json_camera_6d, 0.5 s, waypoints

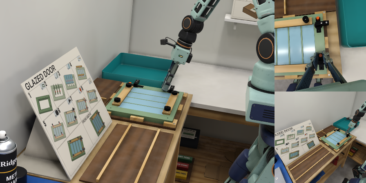R 122 -27 1909, -36 87 35, 5 -35 93, 19. Base. Camera 1534, 9 -93 -35
{"arm": {"position": [0.122, -0.027, 1.909], "rotation": [-0.931, -0.354, -0.088, 0.046, -0.354, 0.934], "gripper": 0.019}, "base": [0.000, 0.000, 0.000]}

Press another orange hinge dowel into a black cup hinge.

{"arm": {"position": [0.088, -0.047, 1.881], "rotation": [-0.932, -0.351, -0.086, 0.046, -0.350, 0.936], "gripper": 0.019}, "base": [0.000, 0.000, 0.000]}
